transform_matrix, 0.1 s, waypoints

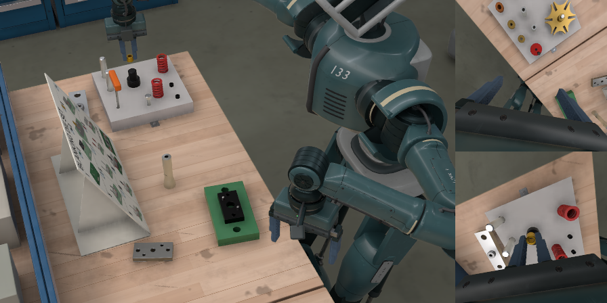R 458 -570 126, 0 -1 -100, -99 14 0, 18. L 338 360 245, -1 -2 -100, 66 -75 1, 110. Base. Camera 769 1204 1343, -24 -70 -67, -94 34 -3
right matrix: -0.138 -0.990 0.002 0.458 -0.990 0.138 -0.012 -0.570 0.012 -0.004 -1.000 0.126; gripper: 0.018
left matrix: 0.754 0.657 -0.006 0.338 0.657 -0.753 -0.017 0.360 -0.015 0.009 -1.000 0.245; gripper: 0.110
base: 0.000 0.000 0.000

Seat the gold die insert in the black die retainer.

right matrix: -0.164 -0.986 -0.011 0.443 -0.986 0.164 -0.002 -0.473 0.004 0.010 -1.000 0.134; gripper: 0.012
left matrix: 0.757 0.654 -0.003 0.337 0.653 -0.757 -0.018 0.360 -0.014 0.011 -1.000 0.245
